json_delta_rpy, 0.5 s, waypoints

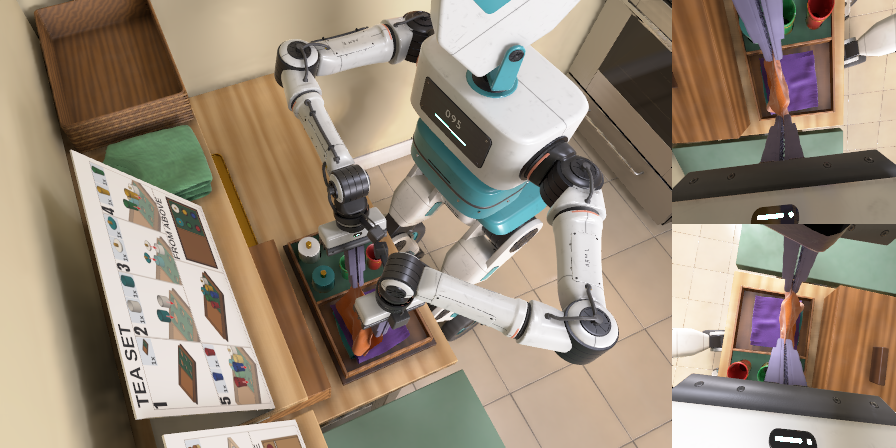R 449 109 166, 10 33 -94, 98 -18 5, 3. L 470 224 163, 5 -1 -100, -98 17 -5, 3. Base. Camera 765 457 1230, -29 -40 -87, -83 55 3

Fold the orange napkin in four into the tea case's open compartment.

{"right": {"position": {"x": -4.9, "y": 1.6, "z": -4.5}, "rotation": {"roll": 0.1, "pitch": -0.4, "yaw": 0.0}}, "left": {"position": {"x": -4.1, "y": 1.4, "z": -4.5}, "rotation": {"roll": 0.2, "pitch": -0.7, "yaw": -0.1}, "grip": 0.04}}
